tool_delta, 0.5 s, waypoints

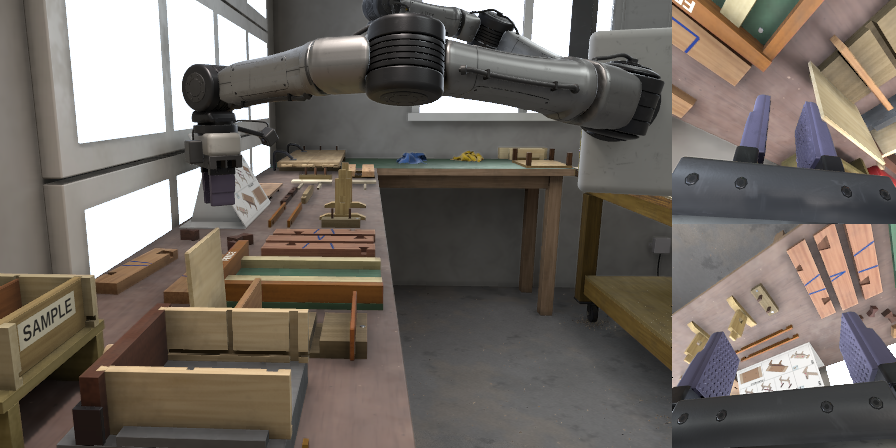R 111 -62 1474, 0 100 0, -39 0 -92, 94. L -192 147 933, 1 100 -1, 48 -1 -88, 26. Base. Camera 330, 0 20 98, 100 0 0

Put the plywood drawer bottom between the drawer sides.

R500500500 L464569499498502431500 B500500500
